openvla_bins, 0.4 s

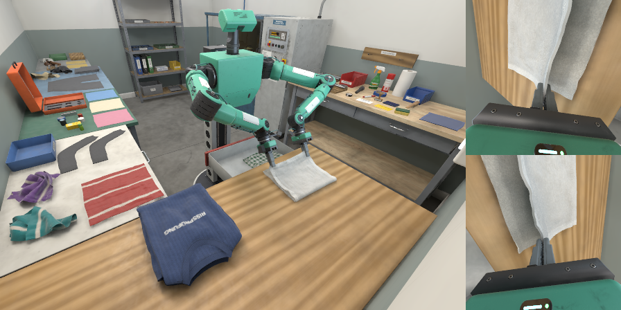R 205 51 1091, 30 95 3, 43 -11 -89, 3. L 422 -2 1204, 31 95 2, -43 12 89, 3. Base. Camera 1555, 3 -82 -58

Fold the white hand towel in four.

125 129 135 124 129 126 1 125 129 135 126 129 126 2 128 128 128
